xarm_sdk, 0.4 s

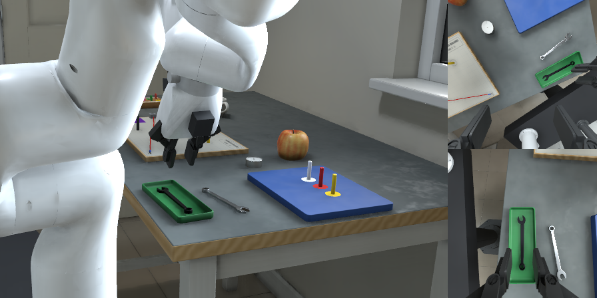R 365 -59 107, 7 43 -90, 99 -14 1, 32. L 453 98 221, 1 -7 -100, -61 -79 5, 89. Camera -161 -922 398, 56 78 -27, 82 -58 4
right.set_servo_cartesian([365.4, -59.0, 107.0, 179.6, -25.9, 82.0])
right.set_gripper_position(310)
left.set_servo_cartesian([452.9, 98.3, 221.2, 177.2, -2.9, -37.4])
left.set_gripper_position(850)

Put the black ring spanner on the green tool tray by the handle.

right.set_servo_cartesian([362.5, -83.6, 139.0, 180.1, -25.7, 82.0])
left.set_servo_cartesian([452.9, 98.2, 221.2, 177.2, -2.9, -37.4])
